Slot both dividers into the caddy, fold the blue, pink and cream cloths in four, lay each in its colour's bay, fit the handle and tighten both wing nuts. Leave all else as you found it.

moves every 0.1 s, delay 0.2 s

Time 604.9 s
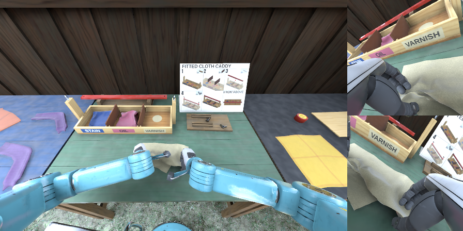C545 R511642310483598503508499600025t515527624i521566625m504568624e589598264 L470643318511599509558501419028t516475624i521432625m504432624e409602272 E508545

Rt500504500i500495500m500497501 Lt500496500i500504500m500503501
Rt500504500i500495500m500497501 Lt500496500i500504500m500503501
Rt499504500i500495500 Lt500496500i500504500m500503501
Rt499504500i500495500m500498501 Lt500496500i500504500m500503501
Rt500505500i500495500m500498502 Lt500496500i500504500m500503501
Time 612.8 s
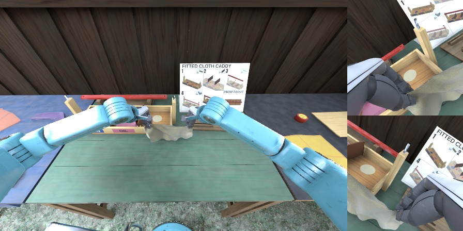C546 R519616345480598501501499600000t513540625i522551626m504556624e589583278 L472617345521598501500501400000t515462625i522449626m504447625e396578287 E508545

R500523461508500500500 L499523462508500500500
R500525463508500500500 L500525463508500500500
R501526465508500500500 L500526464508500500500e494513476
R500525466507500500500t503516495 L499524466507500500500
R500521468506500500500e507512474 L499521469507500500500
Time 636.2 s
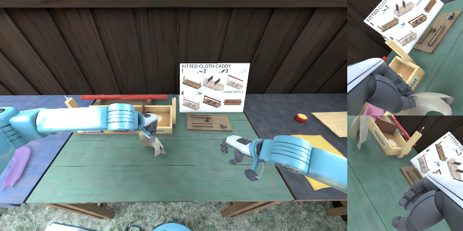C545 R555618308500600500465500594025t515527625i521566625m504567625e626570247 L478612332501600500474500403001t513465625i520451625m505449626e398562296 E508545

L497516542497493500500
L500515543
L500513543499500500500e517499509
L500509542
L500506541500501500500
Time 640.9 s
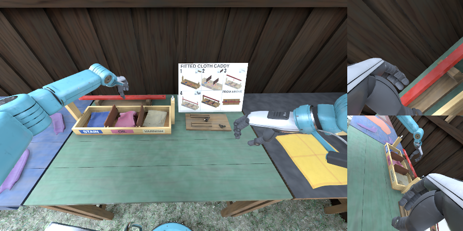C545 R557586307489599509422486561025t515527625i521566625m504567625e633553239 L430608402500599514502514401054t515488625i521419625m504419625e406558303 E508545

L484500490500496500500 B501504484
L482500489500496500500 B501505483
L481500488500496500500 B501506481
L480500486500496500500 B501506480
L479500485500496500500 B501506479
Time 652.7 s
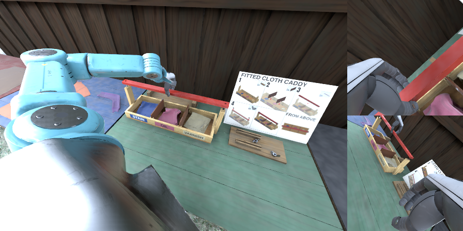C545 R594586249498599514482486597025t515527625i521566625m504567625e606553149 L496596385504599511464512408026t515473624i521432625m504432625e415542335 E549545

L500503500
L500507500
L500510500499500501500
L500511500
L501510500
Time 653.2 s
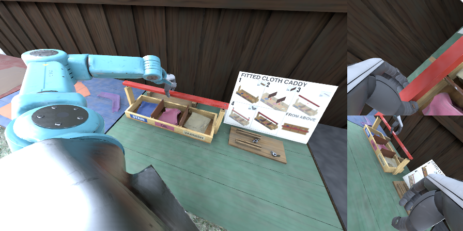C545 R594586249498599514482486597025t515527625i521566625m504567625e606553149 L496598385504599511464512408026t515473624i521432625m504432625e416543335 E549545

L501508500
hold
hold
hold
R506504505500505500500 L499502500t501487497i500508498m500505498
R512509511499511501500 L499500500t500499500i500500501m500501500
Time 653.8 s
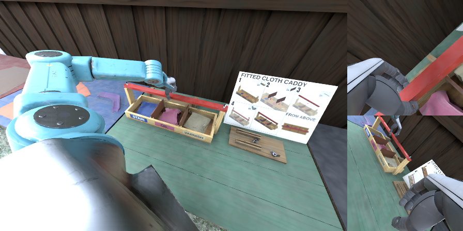C545 R594586249498599514482486597025t515527625i521566625m504567625e606553149 L497601386503599511463511408026t515473624i521432625m504432625e417544336 E549545

R521515518498518501500 L500492500t500501500i500499500m500499500
R528520525497524501500 L500482500t500501500i500499500m500499500
R533523529497528501500 L503470499t500501500i500498500m500498500
R536525531497531501500 L508464496500499500500t500502500i500497500m500497500
R537526533497533501500 L523468490499498500500t500509500i500491500m500492500
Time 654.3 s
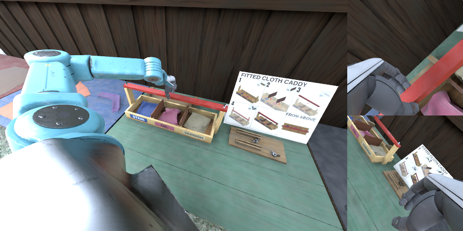C545 R603592256499599511506489599025t515527625i521566625m504567625e609557156 L497598385503599510464511408030t515475625i521431625m504430626e416543336 E549545

R538526533497533501500 L537475484499497500500t500510500i500491500m500492500
R538526533497533500500 L548480480499496501500i500494500e547509526
R538526532497532500500e498513551 L552483477499496501500
R535524530497530500500e495509550 L553483476499495500500
R531521527497527500500e493507547 L553485476499495500500
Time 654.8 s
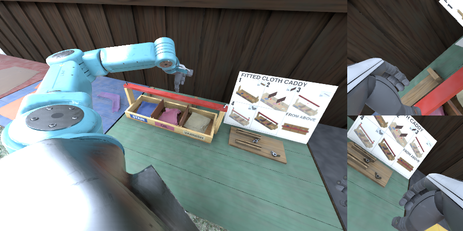C545 R622605273500600505560496580025t515527625i521566625m504567625e611567178 L511583379503600509468510406048t515484625i521421625m504422626e428545343 E549545

R523516521498520500500 L553487476499495500500
R515510514499513500500 L554490476498495501500
R508505506500507499500 L554495475498495500500
L554501474499495500500
L552509474499494500500e559499488
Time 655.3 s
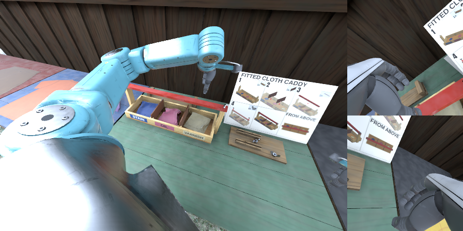C545 R636615285499600500587501549025t515527625i521566625m504567625e608570200 L539575366501600507477507403050t515486625i521421625m504421626e462547350 E549545

L551517474498494500500e555496484
L548525475498494500500e550501481
L544531476499493500500e547510477
L540538478499493499500e542516475
L536542479498494499500
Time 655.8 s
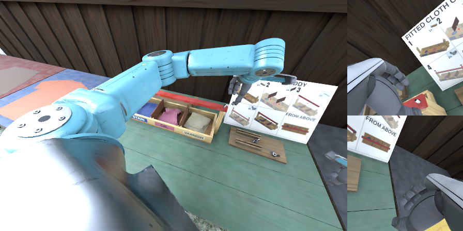C545 R637616286500600500589500547025t515527625i521566625m504567625e608571201 L566582353500600503487503401050t515486625i521421625m504421626e493547344 E549545

L532542481498494499500
L527540484499495499500
L520531488500496499500
L513521492500497500500
L506510497
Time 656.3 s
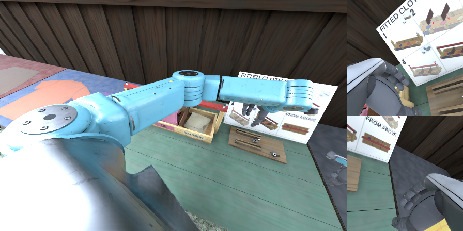C545 R637616286500600500588500547025t515527625i521566625m504567625e608571201 L585602342500600500499500400050t515486625i521421625m504421626e513556329 E549545

L502504499
hold
hold
hold
Lt500503501i499496501m500504498
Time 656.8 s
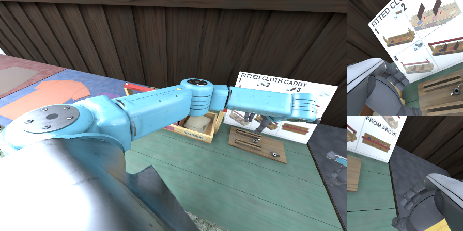C545 R637616286500600500588500547025t515527625i521566625m504567625e608571201 L589608339500600500502500400050t515486625i521421625m504421626e517558324 E549545

Lt500511501i498487501m500521487
Lt500519500i496481500m501533468
Lt500522498i495482498m502528459
Lt500516497i496486497m502515467
Lm501503481
Lm500501491
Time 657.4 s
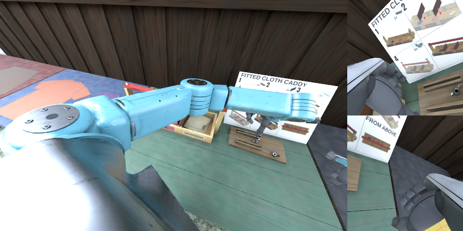C545 R637616286500600500588500547025t515527625i521566625m504567625e608571201 L589608340500600500502500400061t515504625i517402626m505453595e516559325 E549545

hold
Lt500501500m500500498
Ri501501500
Rt500496501i500506502m500496498
Rt499484502i498519503m500484486
Rt500471501i496529501m501477468
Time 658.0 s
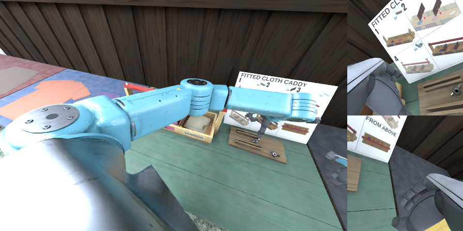C545 R637616286500600500588500547025t515527625i521567625m504567625e608571201 L589608340500600500502500400072t515512623i515394624m506457574e516559325 E549545

Rt500469498i495531496m502482456
Rt500476496m501493466
Rt500487497m501499483
Ri499506498m500500494
hold
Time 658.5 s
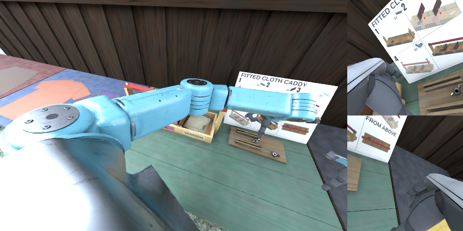C545 R637616286500600500588500547062t515494625i516600626m506543580e608571201 L589608340500600500502500400072t515512623i515394624m506456574e516559325 E549545

hold
B501499501
B504491506
B510478514
L502500499 B517465522
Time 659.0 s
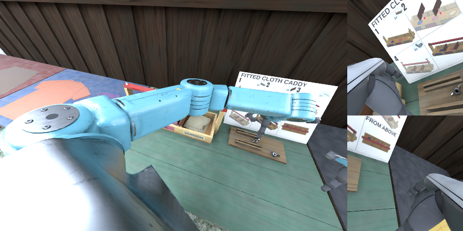C545 R637616286500600500588500547071t515488623i515605624m506543575e608571201 L589608340500600500502500400072t515512623i515394624m506456574e517559325 E549545

B522455527
B524451530
B523453530
B520460526
B515471519
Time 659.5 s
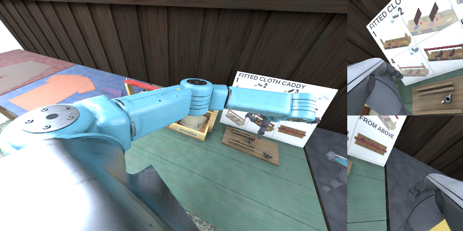C545 R637616286500600500589500547071t515488623i515606624m506543575e608571201 L589608340500600500502500400072t515512623i515394624m506456574e516559325 E549545

B508484510
hold
hold
hold
hold
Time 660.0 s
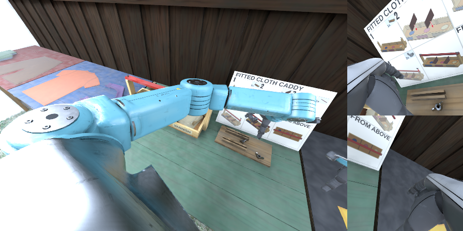C545 R637616286500600500588500547071t515488623i515606624m506543575e607571201 L588608340499600500502500400072t515512623i515394624m506456574e516558325 E549545

hold
hold
hold
R499500501t500505501i500495501 L500507500t500489502i500505502
R498499503t500510501i500489501 L500516500t500484502i500511502
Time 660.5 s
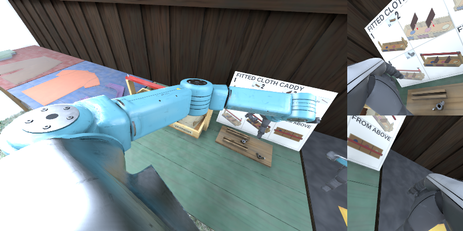C545 R637616286500600500588500547071t515488623i515606624m506543575e608571201 L589608340500600500502500400072t515512623i515394624m506456574e516558325 E549545

Rt500513501i500488501 L499527501t500485501i500511501
Rt500513500i500490499 L499535501t500489500i500512500
Rt500512500i500490500 L499539501t500490500i500511500
Rt500512500i500487500 L499537501t500488500i500512500
Rt500513500i500487500 L499529500t500487500i500512500
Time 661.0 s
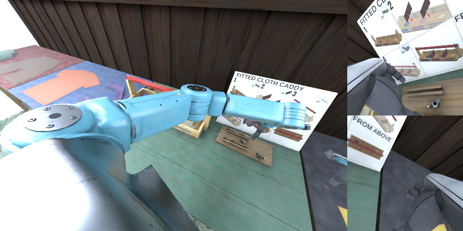C545 R636616287500600500589500547051t515502624i515592625m506543575e608571201 L588619340500600500502500400049t515495625i515407625m506456574e516564323 E549545

Rt500512500i500488500 L499519500t500490500i500511500
Rt500510500i500488500 L499509500t500491500i500512500
Rt500509500i500488500 Lt500492500i500512500
Rt500509500i500488500 Lt500490500i500512500
Rt500510500i500495500 Lt500499499i500502499
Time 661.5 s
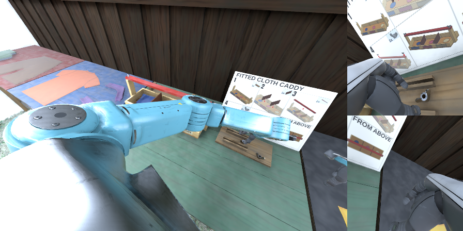C545 R636616287500600500588500547024t515519624i515573625m506543574e608571202 L588632340499600500502500400023t515480625i515426626m506456574e516570319 E549545

Rt500500499 Lt500494498i500506498m500500498
Rt500504499i500494499m500500499 Lt500496500i500504500m500500499
Rt500501500i500498500m500501500 Lt500497501i500502501m500500501
R499500500t500503500 Lt500498501i500501501m500500501
Rt500503500i500501500 Lt500497499i500503499
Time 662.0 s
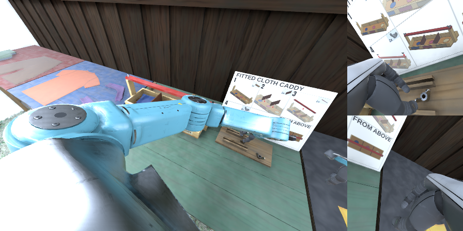C545 R636616287500600500588500547010t515528624i515563625m506543574e608571202 L588632340500600500502500400009t515470624i516437625m506456573e516570320 E549545

Ri500496499m500500499 Lt500492498i501508498m500500497
Rt500501500i499500500m500499500 Lt500499500i500501500m499500500
Rt500501500i500498500 Lm500500501
Ri500502500 L500503500i499496501
L500507500
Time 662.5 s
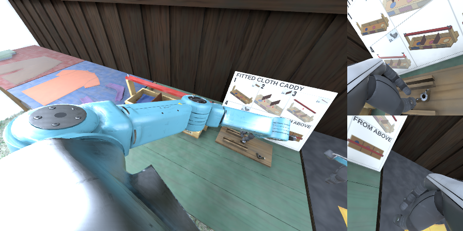C545 R636616287500600500588500547005t515532624i516559625m506544574e608571201 L588632340500600500502500400000t515465624i516443624m506456573e516570320 E549545

Ri500502500 L500511499
L500511500
L500511500
L500509500
L499506500
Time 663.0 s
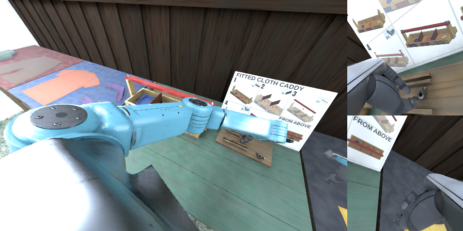C545 R636616287500600500588500547005t515532624i516561625m506543574e608571201 L588635340500600500502500400005t515467625i515439625m506456574e517572318 E549545

hold
Lt499502500
L500502499t498498500i500502500
Lt499496500i501505500
L500500500
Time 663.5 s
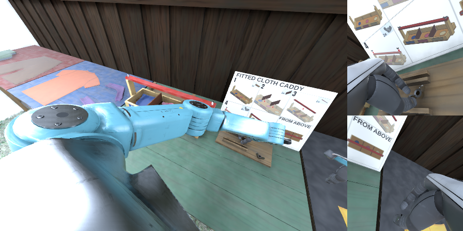C545 R636616287500600500588500547005t515532624i516561625m506543574e608571202 L588638340500600500502500400003t516465624i515439625m506456574e517573317 E549545

Lt500497500i501505500
Lt500497500i500505500
Lt500497500i500505500
Lt500499500
Lt500497499i501504498m500500499
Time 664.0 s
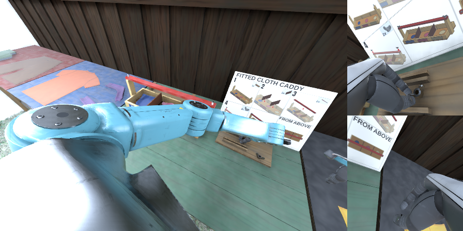C545 R636616287500600500588500547005t515532624i516561625m506543574e608571201 L588638340500600500502500400000t515461624i516445626m506456574e517573317 E549545

Lt500494498i501506497m500500497
hold
Lt501492498i501507498m500500497
Lm500500497
Lt501493498m500500497
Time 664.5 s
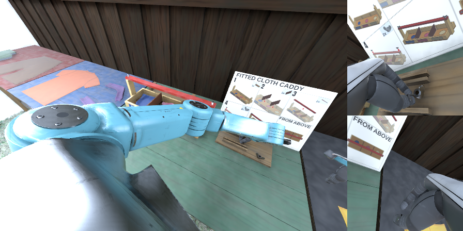C545 R636616287500600500588500547005t515532624i516561625m506543574e608571201 L588638340500600500502500400000t515461624i516446625m506456572e517573317 E549545

Lm500500497
hold
Lm500500497
L500496500e500495504
L500490499e499493506
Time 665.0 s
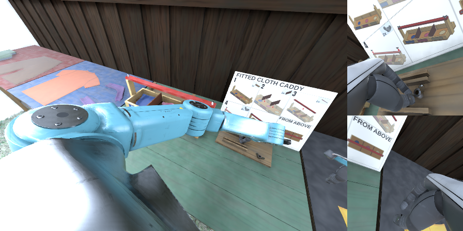C545 R636616287500600500588500547005t515532624i516561625m506543574e608571201 L588638340500600500502500400000t515460624i516446626m506456568e517573317 E549545

L500482500m500499498e497490508
R499501501 L499477501499502500500
R493504506 L495473506500508500500
R485508513 L489471512500515500500
R474513524 L483467519499524500500
